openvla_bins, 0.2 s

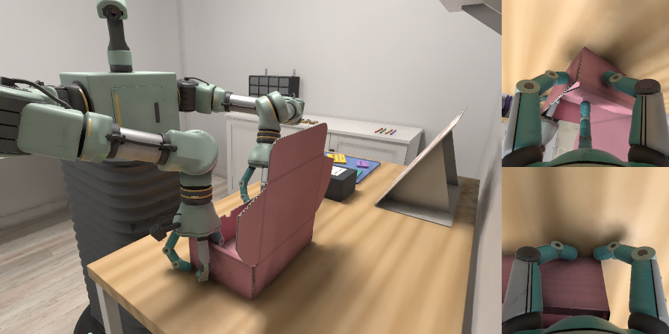R -106 210 591, -2 98 20, -39 -20 90, 27, tips 0 -22 133, 19 11 132, -17 10 129. L 27 92 733, -11 99 -3, 86 11 50, 57, tips 0 38 145, 31 -18 145, -32 -18 143. Base. Camera 396, 1 -94 -33

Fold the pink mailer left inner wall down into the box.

128 128 128 128 128 128 80 128 128 128 128 128 128 128 128 128 127 128 130 136 127 122 97 128 128 128 128 129 127 129 129 128 128 128 128
